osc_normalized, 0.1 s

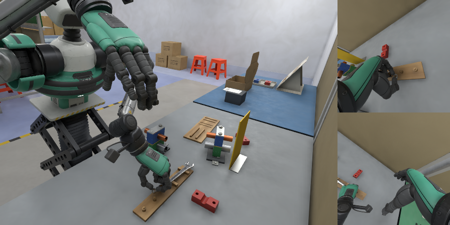R 631 -228 361, 0 0 -100, 100 0 0, 96, tips 15 -12 123, 21 106 124, 4 106 125, -13 107 122, -28 104 102. L 621 -119 19, 0 0 -100, -93 -37 0, 2, tips 18 -34 106, 19 -57 108, 6 -44 68, -9 -40 61, -21 -40 55. Base. Camera 889 -473 483, -51 76 -42, 81 58 6

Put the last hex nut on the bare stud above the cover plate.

[0.000, 0.000, 0.000, 0.000, 0.000, 0.000, -1.00, 0.000, 0.000, 0.000, 0.000, 0.000, 0.000, 0.000, 0.000, 0.000, 0.000, 0.000, 0.000, 0.000, 0.000, 0.000, -0.065, 0.068, 0.058, 0.004, 0.006, 0.128, 0.99, 0.000, 0.000, 0.000, 0.000, 0.000, 0.000, 0.000, 0.000, 0.000, 0.000, 0.000, 0.000, 0.000, 0.000, 0.000, 0.000, 0.000, 0.000]
